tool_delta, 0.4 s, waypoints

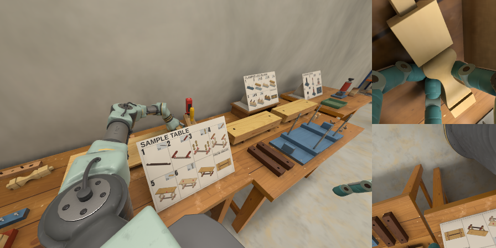R 328 257 49, 0 100 0, -92 0 39, 142, tips 0 -82 147, 71 41 147, -71 41 147. L -40 565 676, 46 89 4, 75 -41 52, 17, tips 0 28 146, 17 -9 143, -1 -2 144. Base. Head 45 35. Camera 583, 0 57 82, 100 0 0

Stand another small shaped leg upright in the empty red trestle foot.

R500500500i500500500m500500500 L498503493500500500483t500480493i482509491m517512486 B500500500
